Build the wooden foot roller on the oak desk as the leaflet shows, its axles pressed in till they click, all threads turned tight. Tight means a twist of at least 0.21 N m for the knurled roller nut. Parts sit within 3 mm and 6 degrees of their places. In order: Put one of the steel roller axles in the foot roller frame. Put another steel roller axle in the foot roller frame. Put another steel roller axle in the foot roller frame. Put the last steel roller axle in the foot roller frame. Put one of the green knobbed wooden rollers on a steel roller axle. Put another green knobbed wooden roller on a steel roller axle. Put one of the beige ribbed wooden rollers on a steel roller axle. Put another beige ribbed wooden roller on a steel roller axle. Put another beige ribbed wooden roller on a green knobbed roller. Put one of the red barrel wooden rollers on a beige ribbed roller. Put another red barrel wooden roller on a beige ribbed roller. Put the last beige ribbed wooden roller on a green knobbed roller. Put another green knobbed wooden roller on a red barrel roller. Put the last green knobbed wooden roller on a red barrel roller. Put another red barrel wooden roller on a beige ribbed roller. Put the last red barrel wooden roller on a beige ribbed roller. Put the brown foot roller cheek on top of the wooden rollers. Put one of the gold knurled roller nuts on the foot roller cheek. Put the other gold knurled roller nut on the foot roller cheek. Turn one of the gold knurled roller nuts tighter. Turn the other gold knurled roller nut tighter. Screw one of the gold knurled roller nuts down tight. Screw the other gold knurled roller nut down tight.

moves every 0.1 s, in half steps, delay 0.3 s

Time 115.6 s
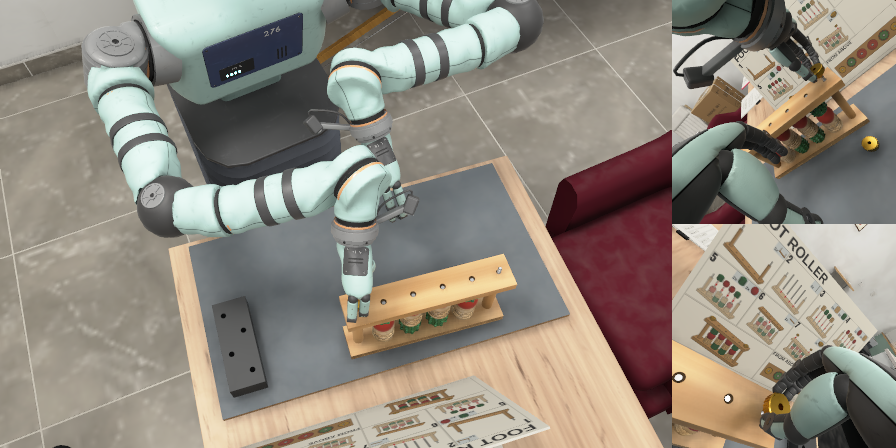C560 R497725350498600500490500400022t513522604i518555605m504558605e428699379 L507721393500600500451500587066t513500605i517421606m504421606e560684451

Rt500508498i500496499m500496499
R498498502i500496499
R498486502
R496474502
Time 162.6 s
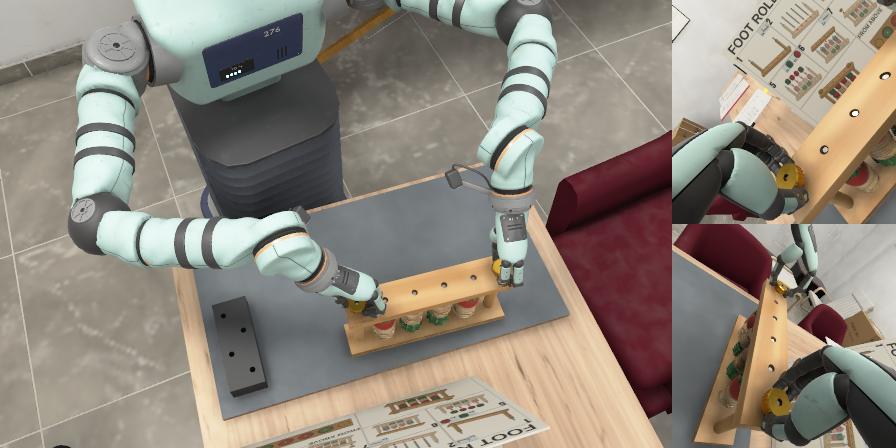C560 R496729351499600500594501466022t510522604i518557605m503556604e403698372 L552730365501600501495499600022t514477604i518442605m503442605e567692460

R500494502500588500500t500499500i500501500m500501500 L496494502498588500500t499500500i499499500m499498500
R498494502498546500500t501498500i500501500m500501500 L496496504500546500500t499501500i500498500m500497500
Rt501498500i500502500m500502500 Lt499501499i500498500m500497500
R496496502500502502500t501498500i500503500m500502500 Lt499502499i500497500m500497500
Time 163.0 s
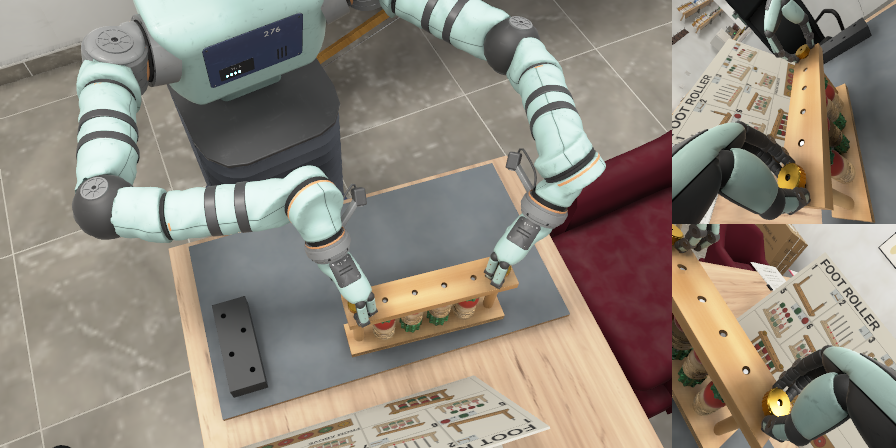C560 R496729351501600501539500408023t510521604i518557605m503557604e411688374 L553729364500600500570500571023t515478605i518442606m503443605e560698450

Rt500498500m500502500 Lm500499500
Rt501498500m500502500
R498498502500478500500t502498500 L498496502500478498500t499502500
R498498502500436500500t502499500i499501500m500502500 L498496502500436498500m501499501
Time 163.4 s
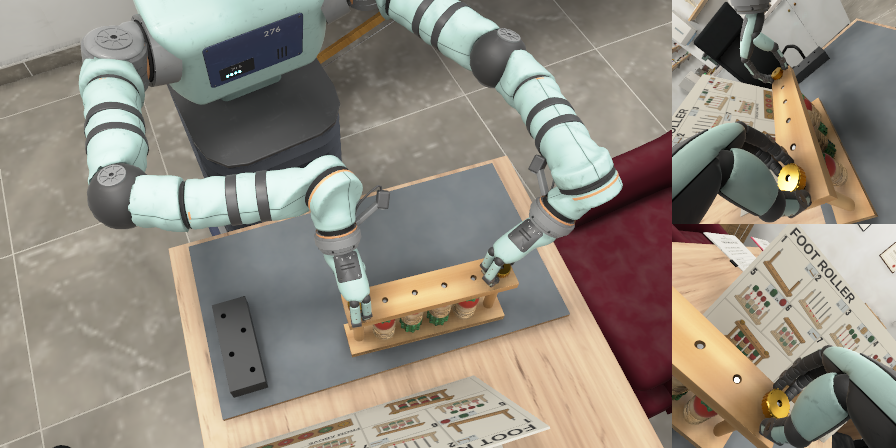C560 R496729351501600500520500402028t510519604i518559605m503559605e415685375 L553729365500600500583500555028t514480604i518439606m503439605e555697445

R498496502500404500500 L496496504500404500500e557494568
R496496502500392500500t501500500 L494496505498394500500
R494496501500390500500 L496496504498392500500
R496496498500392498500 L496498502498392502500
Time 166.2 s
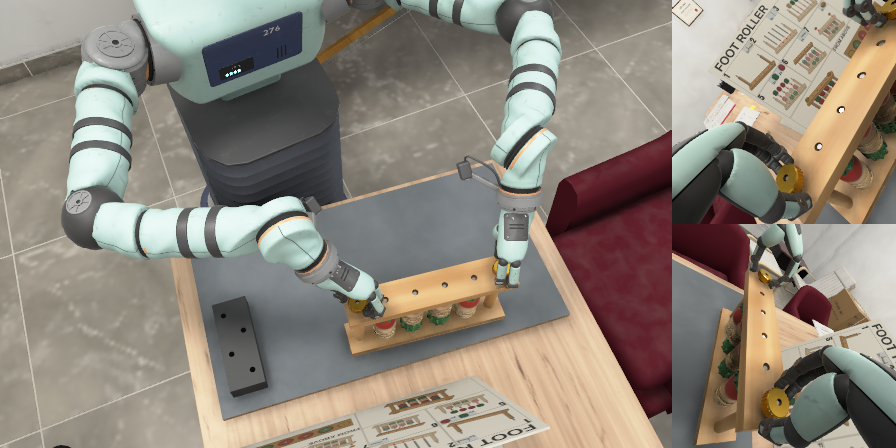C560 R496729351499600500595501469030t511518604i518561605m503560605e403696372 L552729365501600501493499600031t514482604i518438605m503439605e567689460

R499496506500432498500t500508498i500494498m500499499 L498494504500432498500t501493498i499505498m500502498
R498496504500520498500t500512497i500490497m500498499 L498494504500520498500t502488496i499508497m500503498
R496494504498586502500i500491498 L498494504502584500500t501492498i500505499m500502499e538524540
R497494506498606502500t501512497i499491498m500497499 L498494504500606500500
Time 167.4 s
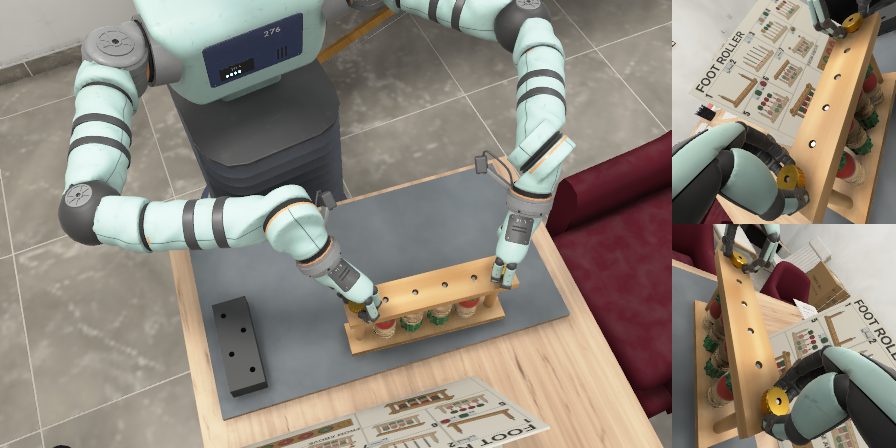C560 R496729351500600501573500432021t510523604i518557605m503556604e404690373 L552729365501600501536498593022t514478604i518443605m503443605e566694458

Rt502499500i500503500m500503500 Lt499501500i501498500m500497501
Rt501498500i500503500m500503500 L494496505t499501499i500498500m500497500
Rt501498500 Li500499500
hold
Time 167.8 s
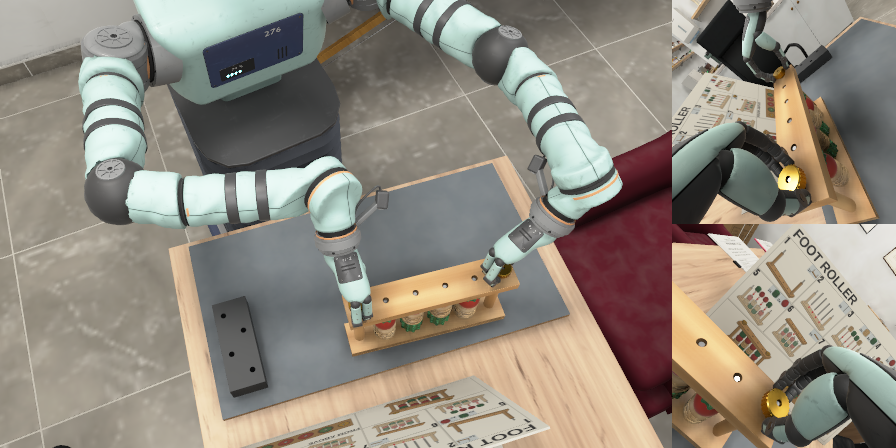C560 R496729351501600500521500402025t509520604i518559605m503557605e415682375 L553729364499600500583501556026t515480604i518441605m503441605e555696445

R498498502500482500500 L498498502500484500500t499500500
R498498502500442500500t501499500m500501500 L498496504500450500500
R496496504500412500500t502499500 L498496504500424500500
R496496504500402500500m500502500 L498496504498416500500t499501500e542484554
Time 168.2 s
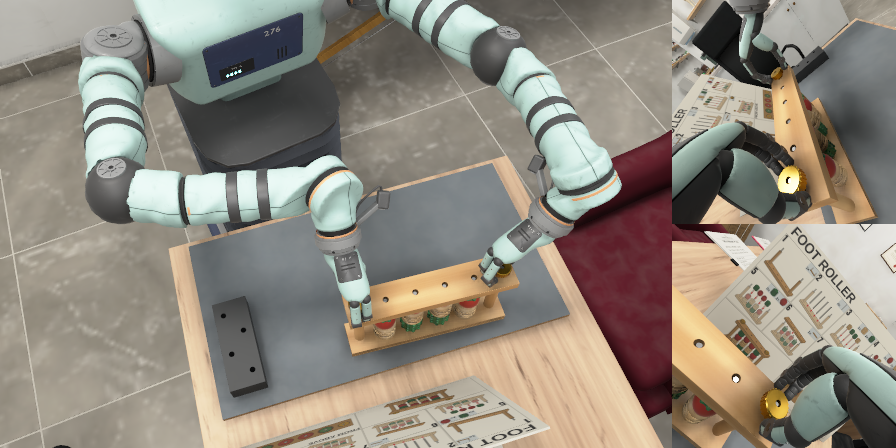C560 R496729351500600500520500402030t510518604i518562605m503560605e415682376 L552729364500600500583500555030t514481604i518440605m503438605e555696445

R498496502500400498500 L498496504498416500500i500499500
R498498500500400498500t501499500 L498496504500416500500
R498498500500400500500t501505500i500495500m500496500 L498496502500416500500t500496501i499504501m500504501
R498498500500402500500 L498496500498414500500t500496501
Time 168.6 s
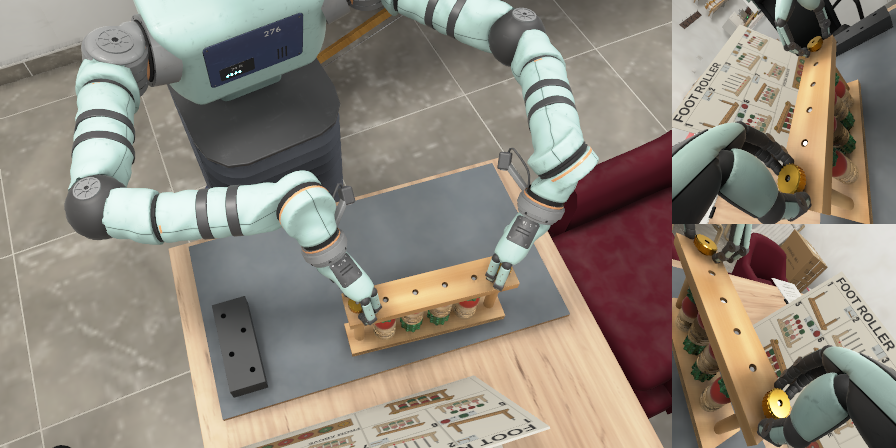C560 R496729351499600500570501429032t512517604i518562605m503561605e405690373 L553729365501600500546499589030t513482604i518440605m503438605e565695457

R498498502500402498500i500495500m500496500 L498496500498414500500i500505500m500505500
R500496504500400498500t500501500i499500500m500501500 L498496502500414500500t500499500i500503499m500501500
R500496504500438498500t500505499i499497499m501500500 L500496504500448500500t500494498i500506498m501501499
R500496504500520500500t500510497i499494498m501498499 L500496504500516500500t501489497i499509498m501503499
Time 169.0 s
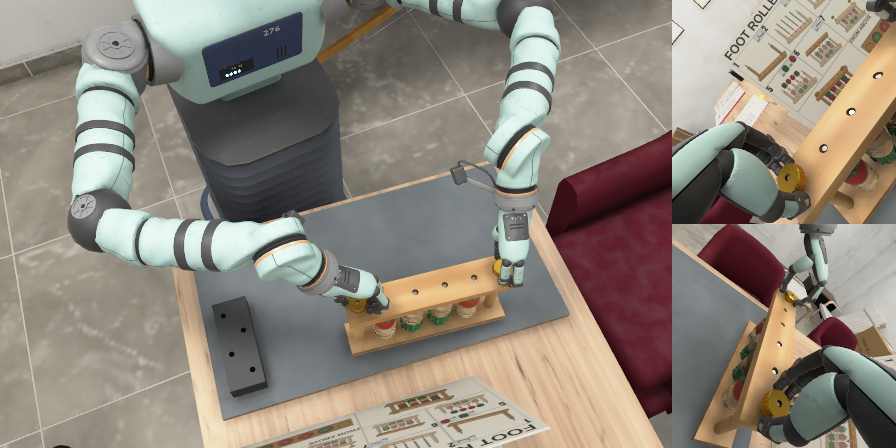C560 R496729351499600500600501497026t513520604i518558605m503559605e405698373 L552729365501600500483500599026t513480605i518441606m503441606e566687460

R498496504498578502500t500514496i500492498m500496499 L498496504500566500500t501487496i499510497
R498496504498596500500 L498494504500584500500i499511498m500504499
R500496504500598500500i500492498 L500494504500586502500t500488497i500511497
R500496502500598500500m500497499 L500496502498586502500m500505498
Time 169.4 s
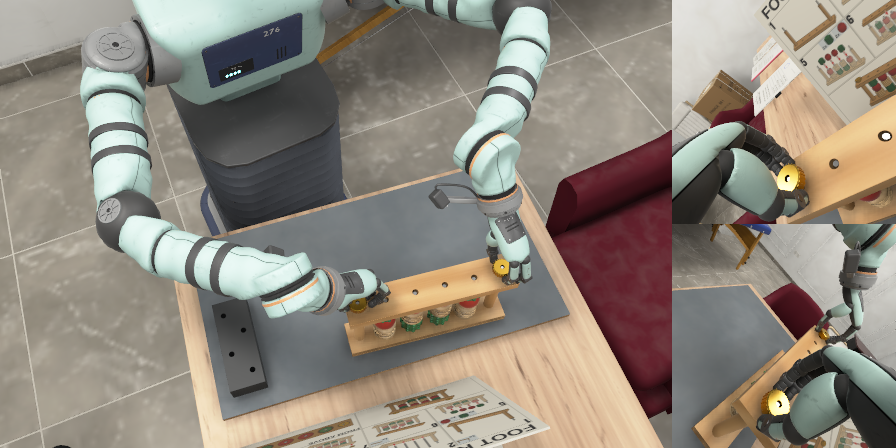C560 R496729351500600501595500531024t514521604i517557605m504558605e411700374 L552730365501600501455500589023t513478604i518442605m504443605e564684458

R498496502500598500500t503513497 L500496502498586502500
R498496502500598500500 L500494502500586502500
R498496502500600498500t502507499i499495499m500498500 L498494502500584500500t500493499i499506499m500502500
R498496504500600498500t500501500i500499500m500499500 L498494502500584500500t500499500i500501500m500500501
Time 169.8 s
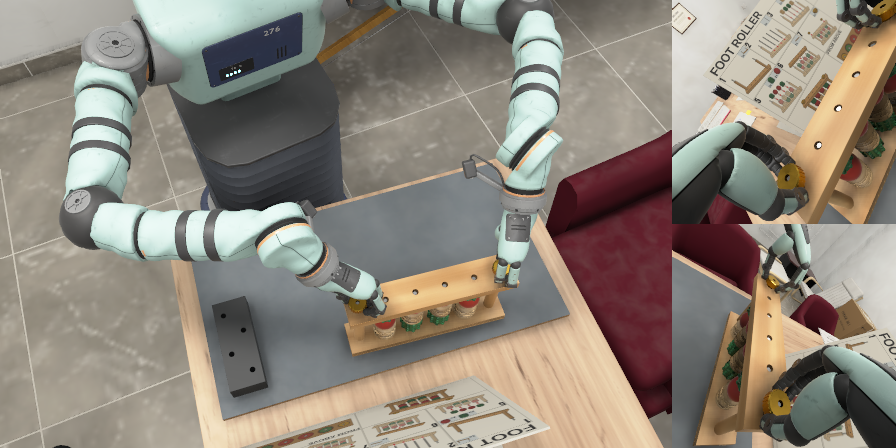C560 R496729351499600500591501458022t512522604i518556605m503557604e402693372 L553729365501600501517499598022t514477604i518443606m503443605e567691460

R498494502500562500500t500499500i500501500m500501500 L498494502498552500500t500501500i500499500m500499500
R498496502500482502500t500498500i500501500m500502500 L496496502498484500500t499501500i500499500m500498500
R496496504500422502500t500498500i500502500m500502500 L496496504500434500500t499502500i500498500m500497500e541492546
R496496502500404500500t500498500i500502500m500502500 L496496504500418500500t499502500i500498500m500497500
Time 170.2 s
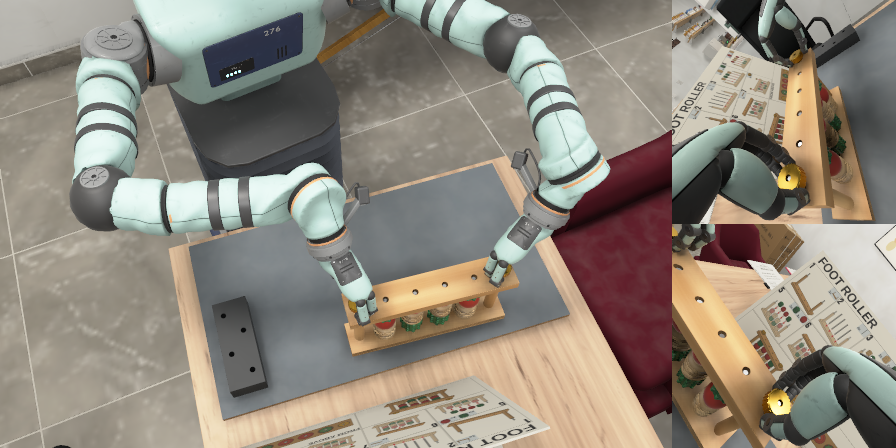C560 R496729351501600500537500407023t512522604i518557605m503558605e411683375 L553729365501600501574499568023t514478605i518442606m503443605e559696449

R496498502500402498500 L496496502500414500500t500503500i500497500m500497500
R498498500502400498500i500501500 L498496500500414500500
R498498498502400500500t501505500i499495500m500496500 L498498500498416500500t499495500i499506499m500505500
R498498500500402498500i499495500 L498498502498416500500t500494499i499506499m500502499
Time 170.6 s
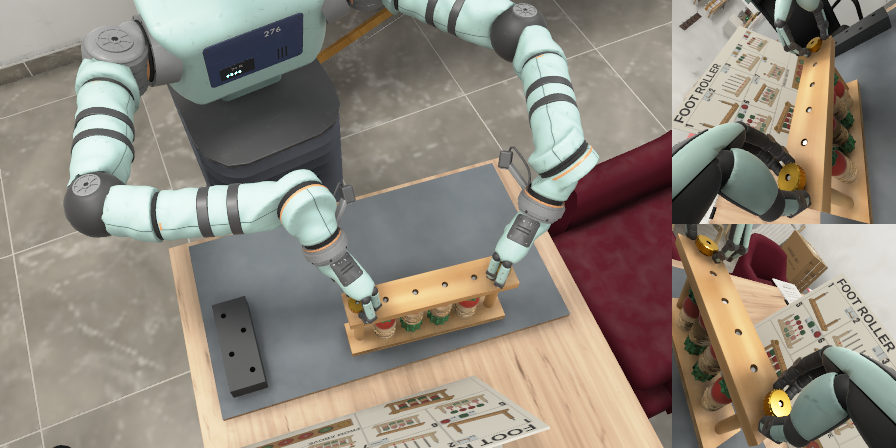C560 R496729352499600500570501429028t512519604i518559605m503560605e405688373 L553729365501600500547499589028t514480605i519439606m503440605e565694457

R498496502500402498500m500496500 L498496502500414500500t499498500i499503500m500502500
R498496502500400500500i500498499m501500500 L498494502500414500500t500499500
R500498502500438498500t499508498i500495498m501499499 L500494502498448500500t501495499i499505499m500502500
R500498502500518498500t499513496i500492498m500497499 L498496502498516500500t501489497i500508498m500504499
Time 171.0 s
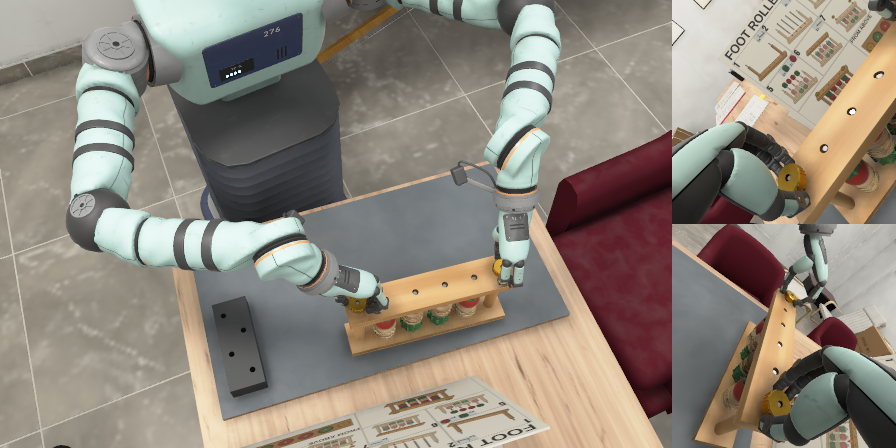C560 R496729351500600500600500497025t513521605i518557605m503558605e404697372 L553730365501600500483500599025t513479605i518441605m503442605e567686460

R498498502498578502500t498514496m500498499 L496498504500566500500t501488497i500508498
R498496504498598502500t499514496i499493498m500497499 L498496504500584502500t501491498i500507498
R500496502500598500500i499492498m500496499 L498496502500586502500
R500496502500598498500t501513497 L498496500500584500500t501490498i500509498
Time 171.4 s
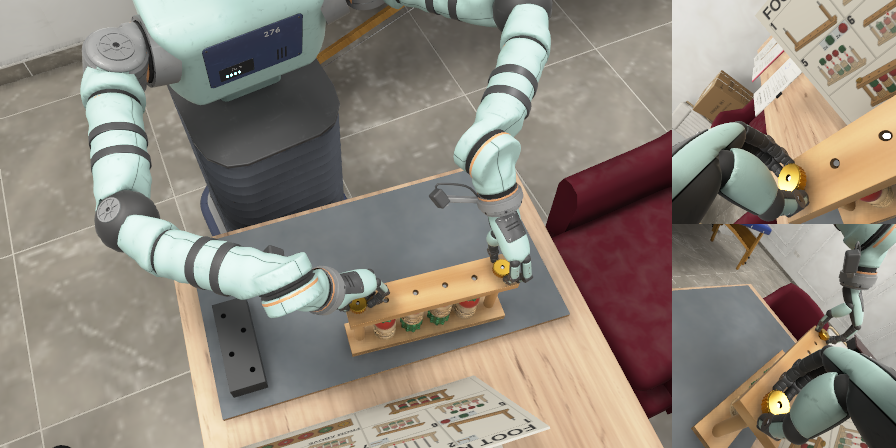C560 R496729351501600501595499531023t514521604i518556605m504557605e411699373 L553729365501600500455500589023t513478604i518442606m503443605e564683458

R498496502500598498500t502513497 L498496500500584500500t501489497i500509498m501503499
R498496502500598498500 L498496502500586500500t501487497i500509498
R498496502502600500500t502507498i500496499m500497499 L498496502500586500500t500493499i500505499m500502500
R496496502502600500500t500501500i500499500m500499500 L498496502500584500500t499500500i500501500m499500500
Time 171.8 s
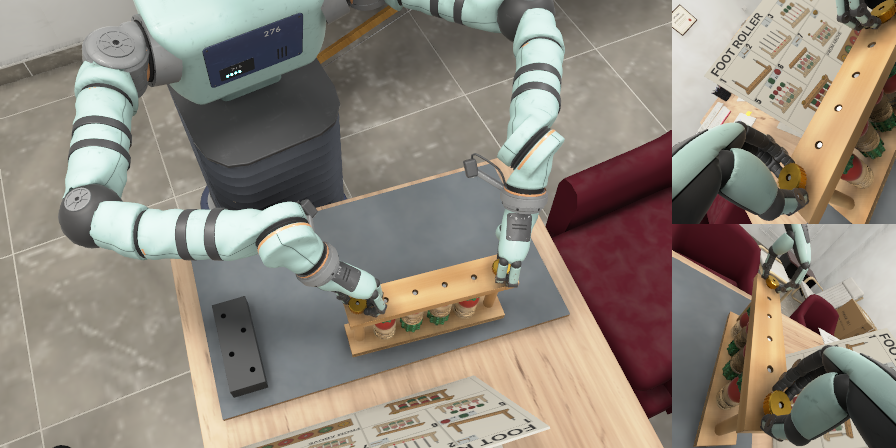C560 R496729351499600500591500458022t511522604i518556605m503558605e402692372 L553729365500600501517499598023t513478604i518442605m503443605e567690460

R496496502500580500500t500499500i500501500m500501500 L496496502498568500500t499501500i500499500m499499500
R496496502498540500500t500498500m500502500 L494496503498536498500t499502500i500499500m500498500
Rt500498500i499501500m500502500 Lt499502500i500499500m500497500
R496496502500502500500t500497500i499502500m500503500 Lt499503500i500498500m500496500
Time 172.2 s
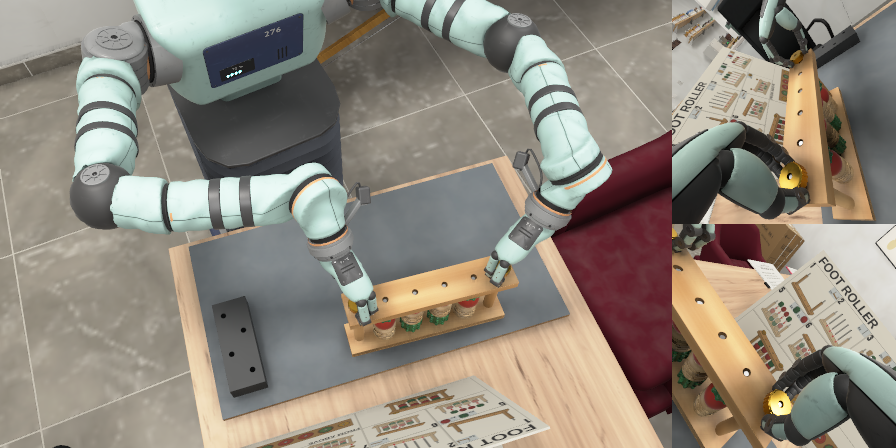C560 R497729351500600501537501407023t511522604i518557605m503558605e412682375 L553729365500600501574500568023t514478605i518441606m503444605e559696449

Rt500497500i499502500m500502500 Lt499503500i500498500
Ri500502499m500501500
R498496502500488500500 L498496504500488500500
R498496502500452500500i500500499 L498496504500458500500t500501500
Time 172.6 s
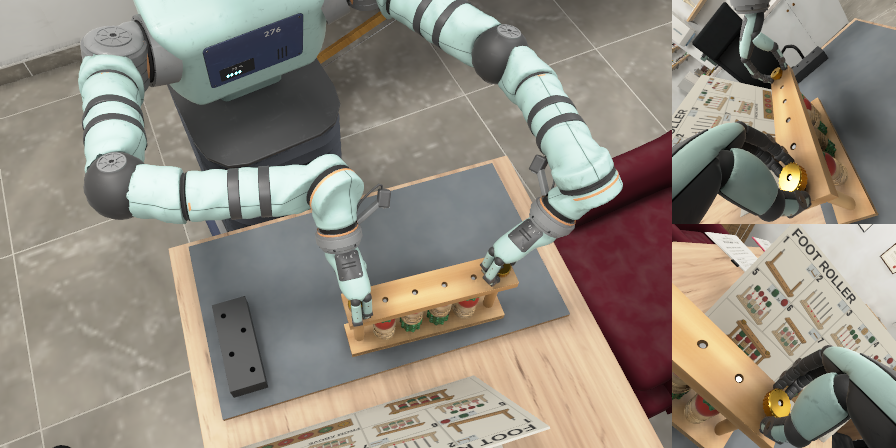C560 R496729351500600500520500402028t511519604i518560606m503561605e416680376 L553729365500600500584500555028t513481605i518439606m503440605e556695445

R498498502500420500500t501499500i500500501 L496496504500432500500m501499500e546494554
R496498502500408500500 L496496504500422500500
R496496502500406500500t502499500i500501500 L496496502500422500500
R496498500500406500500 L496498502498422500500
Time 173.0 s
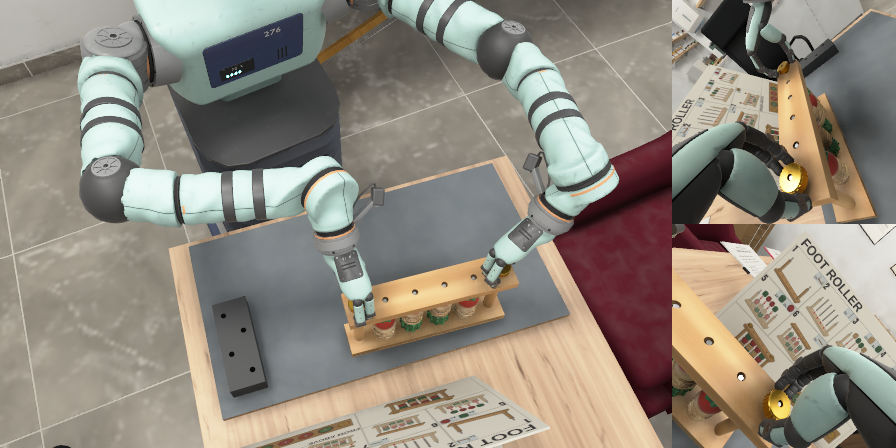C560 R497729351500600500536500407031t511518604i518561605m503562605e412682375 L553729365500600500574500567032t513483605i518438606m503439605e559696449

R498498498502406498500t501504500i500495500m500496500 L498498502498420500500t500495500i500506500m500504500
R498498500502408498500i500496500m500495500 L498498502500422502500t500494500m500505500
R498498502500406498500t500504500i500496500m500495500 L498496502500422500500i500506500m500505500
R498498502500406498500t500504500i500497500m500496500 L498496502500420500500t500499499i499503499m499500500
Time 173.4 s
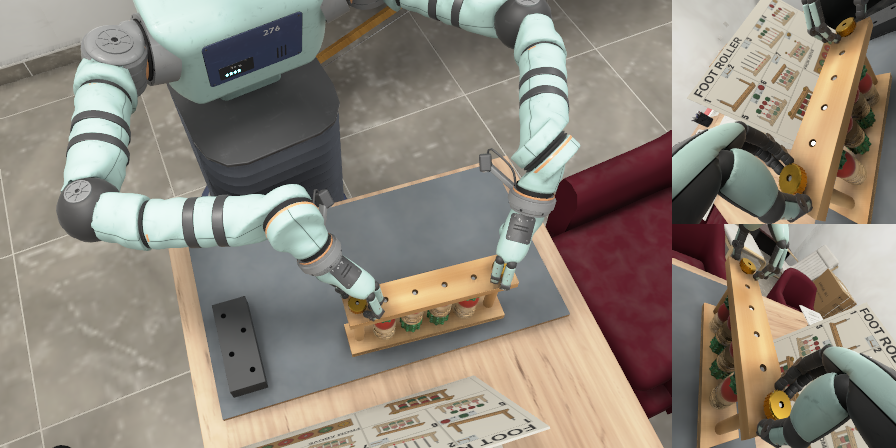C560 R496729352499600500588501453033t512517604i518562605m503562605e403691373 L553729365501600500523499597033t513483605i518438606m504438605e567690460

R498496502500430498500t500502500i500499500m500499500 L500496502498440500500t501494498i499506498m500500499
R500496502498502500500t500507499i500496499m500499499 L500496502498502500500t501489497i499509497m500502499
R500498504498566502500t501512497i500493498m501497498 L498494502500556500500
R498496504500590500500t501513497i500493498 L498494504500576500500t502492499i500505499m500501500
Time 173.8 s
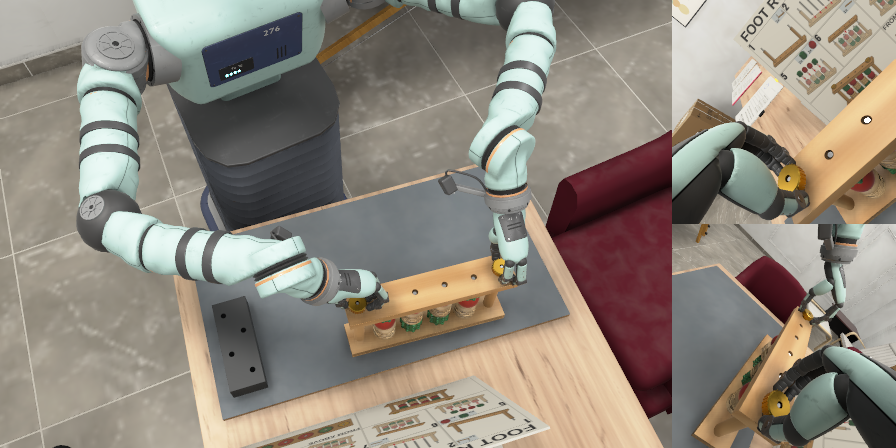C560 R496729351500600501598500522025t513520604i518558605m503557605e409698373 L552729365500600501464499593025t512479605i518442606m504442605e565683459

R498496504500594500500t502514496i499492498m500496499 L498496502500578500500t501491498i500507499
R498496504500592500500t503513497m500495499 L498496502500578500500t499492498i500508498
R498496504500592498500t505513497 L500496502500580500500
R498496502500594500500i499491498 L500496502500580500500t497490497i500508498m500502499
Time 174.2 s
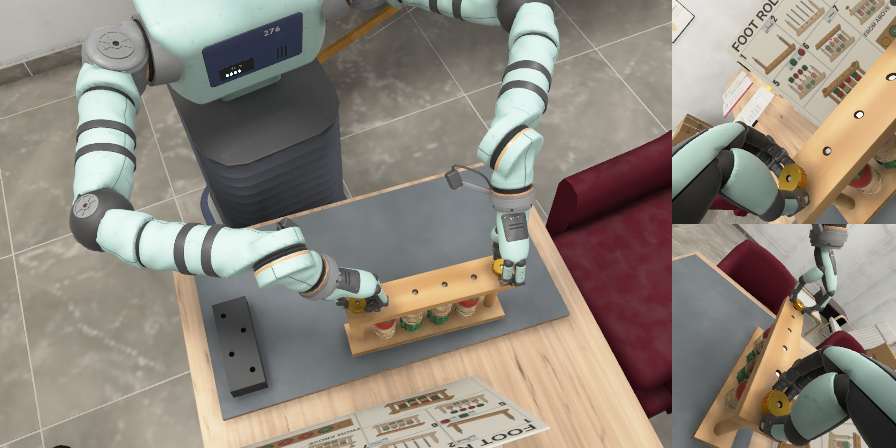C560 R496729351500600500600500491023t511521604i518556605m504556605e404696372 L553729365501600500489500599023t514478604i518442605m504443605e567686461

R498496502500594500500t504508499i500494499m500496499 L500496502500580500500t497494499i500505499
R496496500500596500500t499501500i500499500m500498500 L500496502500580500500t499499500i500502500m500501500
R496496500500584500500t499499500i500502500m500500499 L496496504500570500500t499501500i500501500m500499500
R496496500498546502500t499498500i499503500 L494498505500540500500t500502500i500500499m500498501
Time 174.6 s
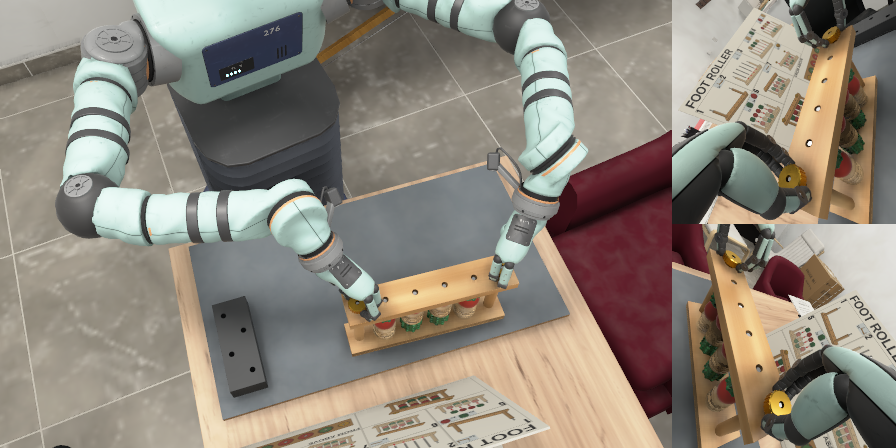C560 R497729352500600501570500428022t511523604i518556605m504558606e405686373 L553729365501600500548499588022t517477604i518442605m503443605e565693457

R494496503498514502500t500498500i499503500m500501500 Lt500503500i500499499m500497500
Rt500497500i500503500m500502500 L494496505500502498500t500503500i500498500m500497500
Rm500503500 Lt500503500i500497500
Lt498502500
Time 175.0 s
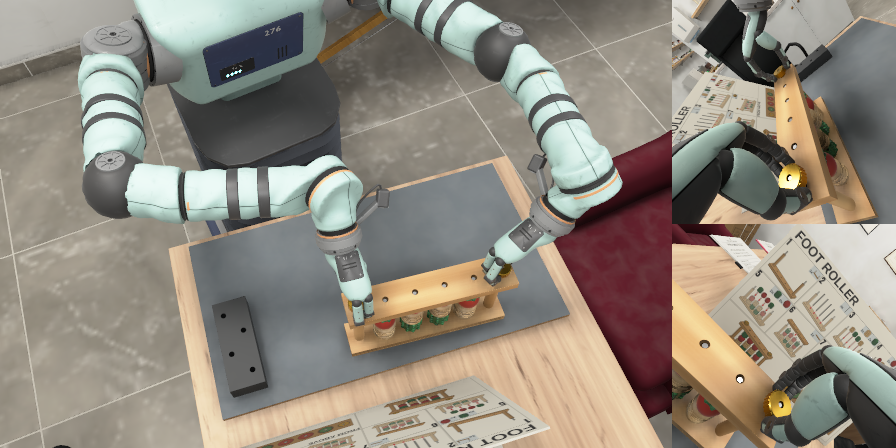C560 R497729351500600500521500402026t510520604i518558605m504559605e416679376 L553729365499600500583501556025t516479604i518441606m503442605e556695446

R498498502500494500500 Lt497502500m500499500
R498498502502458500500t501499500i500501500e469518489
R498496502502422500500t503504500i500497500m500497500 L494496505t498497500i500503500m500502500
R498496502500406498500t503506500i500495500m500495500 Lt499495500i500505500m500504500
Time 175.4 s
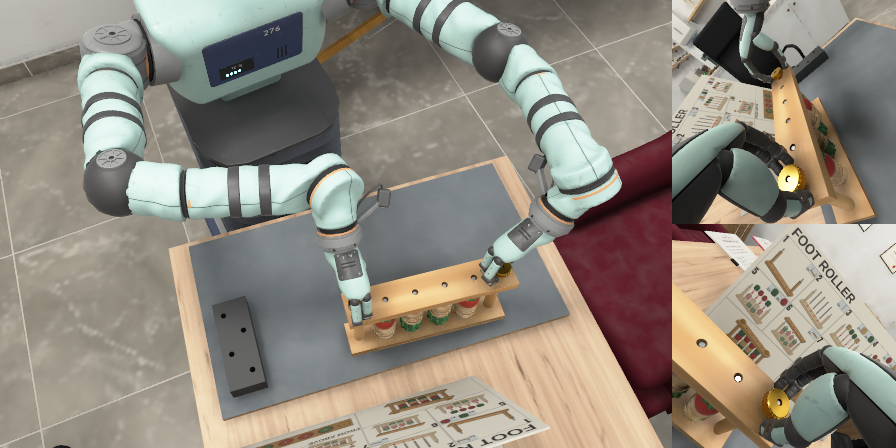C560 R496729351500600500520500402031t510518604i518561605m504562605e416679376 L553729365500600500583500555031t516482604i518438605m503439605e556695446

R496496500500408498500m500495500 Lm500504500
R496496500500442498500t501504500i500495500m500500499 Lt500496500i500505500m500504500
R498496500500488498500t500505499i499496499m500498499 Lt500501500i500505500m500504500
R500496502500542500500t500515496i499490497m500495499 Lt500499500i500501500m500499500
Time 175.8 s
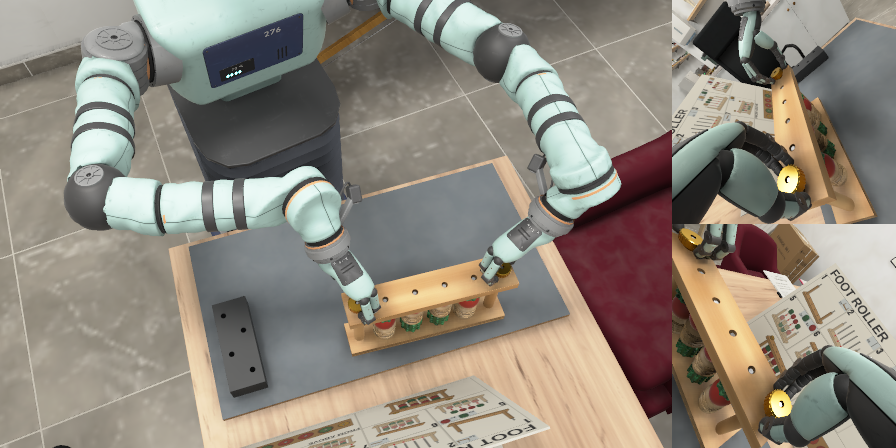C560 R497729352500600500564501423026t512520604i518559605m504560605e406685373 L552729365500600500583500555028t513481604i518440605m503440605e556695446

R500498504500584500500t501524491i499484494m500492497 Lt500489497i499506498m500502499
R498496502500600500500t501521492i499486495m500492497 Lt502478493i499512496m500505498
R498496500500596500500t503515495i499490497m500494498 Lt502473490i499517494m501509497
R496494500498562500500t504504500i499497500m500498500 Lt502476491
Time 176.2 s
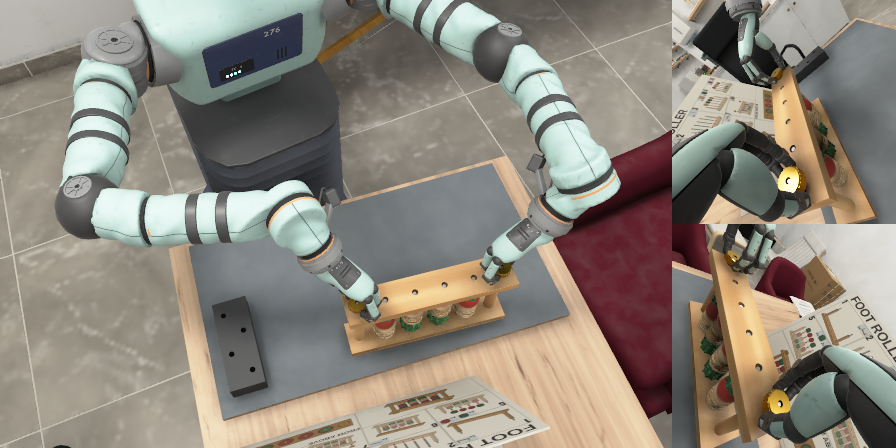C560 R496729351500600501572500430023t513522604i518557605m503558605e405686373 L552729365500600500583500555025t513481605i518443606m503443605e556695446

Rt505499501i499501500m500500501 Lt502476491i499518493m501510496
Rt505498501i499502500m500501500
Rt503498500i499502500m500501499 Li499518494
Rt501498500i500502500m500502500
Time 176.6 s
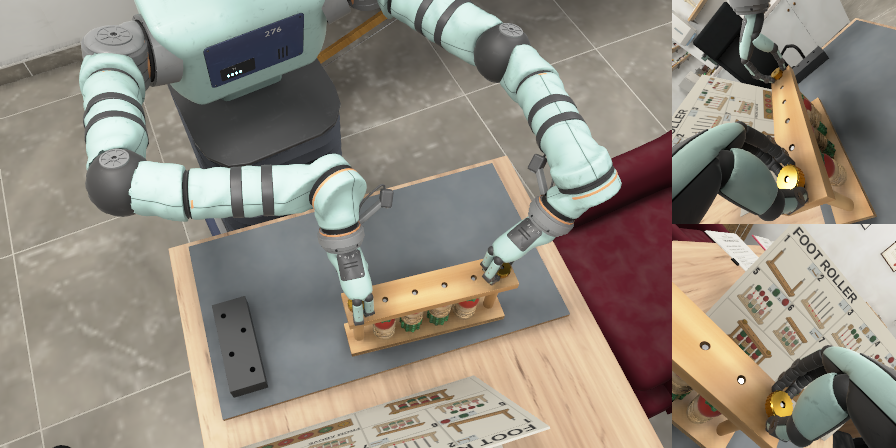C560 R497729352500600500517500401022t507523604i519556605m503559605e417679377 L553729365500600500583500555021t514476604i518443605m504443605e556695446

Rm500502500
Rm500501500
R498498502500494500500
R498498502500458500500
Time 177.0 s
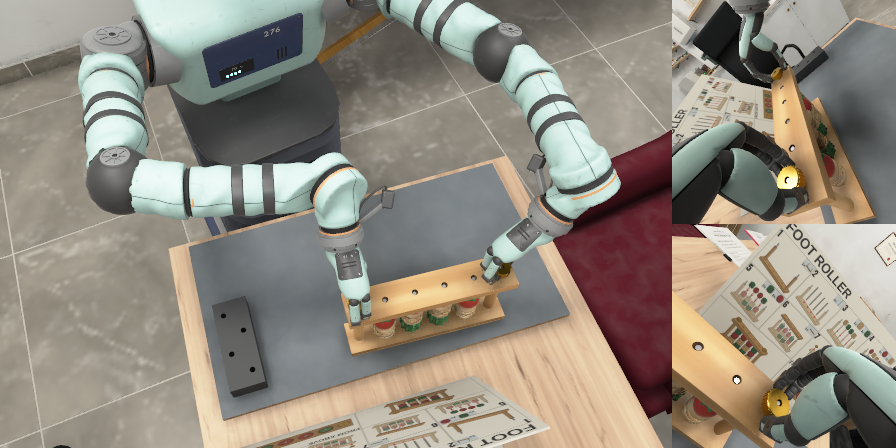C560 R496729351500600500515500401028t511520604i518560605m503561605e417678377 L552729365500600500583500555021t514477604i517444605m504443605e556695446

R500498502502418500500t501503500i499497500m500497500e442534482
R498498500500400498500t501505500i499495500m500495500
R496496500500404498500t501505500i500495500m500495500
R496496500500440498500t501500500i500495500m500495500
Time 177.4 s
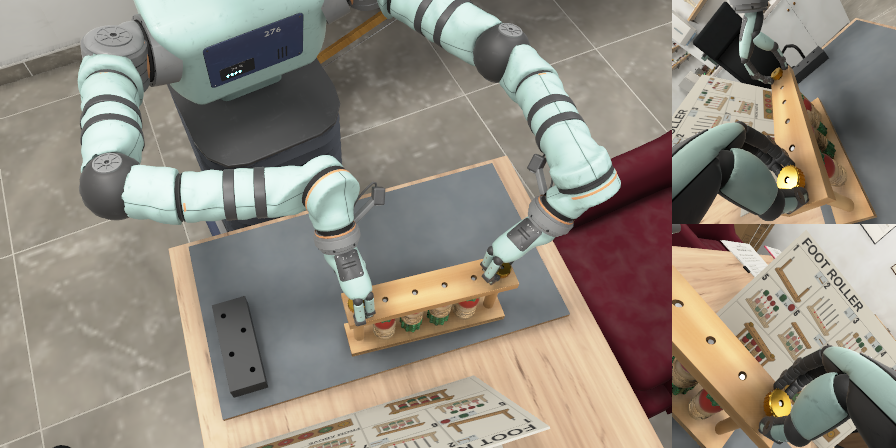C560 R497729352499600500537501407029t511520604i518560605m503562605e414680376 L552729365500600500583500555021t514477604i517444605m504443605e556695446

R498496500500486498500t500509497i500493498m501497499
R498498502500540500500t500520493i499488496m501495497
R498498502500580500500t500528489i499484494m501492496
R498496502500596500500t500519494i499489497m500494498
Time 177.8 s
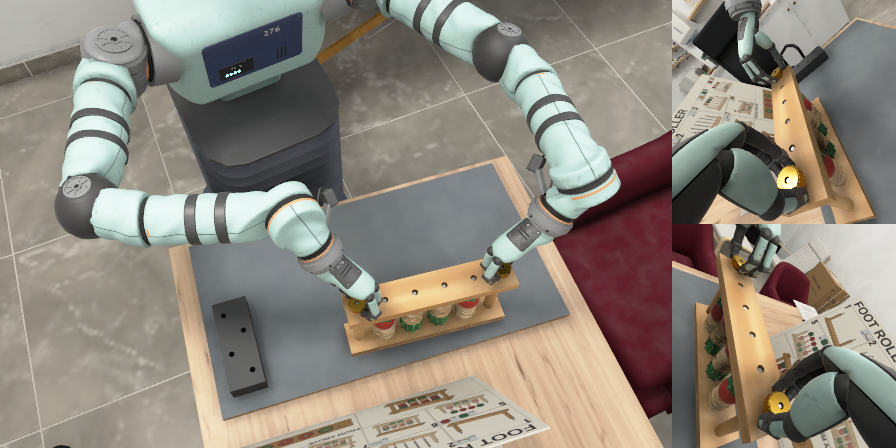C560 R497729352500600500580500440023t514521605i518556606m503557606e403687373 L552729365500600500583500555021t514477604i517444605m504443605e556695446

R496496500500594500500t502513497i499493498m500494499
R494496497498558500500t504504499i499499499m500497499
R492496499498520502500t503498500i500502500m500498499 Lt500477491m500510497
Rt502497500i500503500m500499499
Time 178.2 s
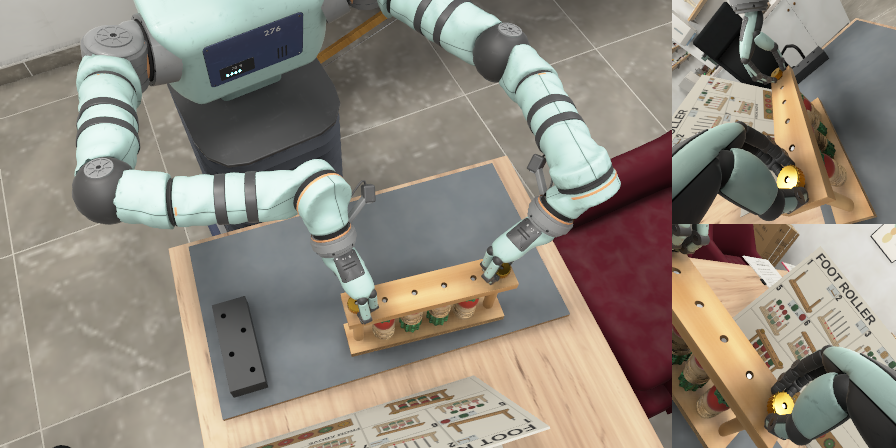C560 R497729352501600501533501406020t508525604i519554605m504560606e411681375 L552729365500600500583500555021t514477604i517443605m504443605e556695446

R494496501500502500500t501498500i500502500m500501499
Rt500498500i499502500m500502500
Rt500498500i499502500
hold
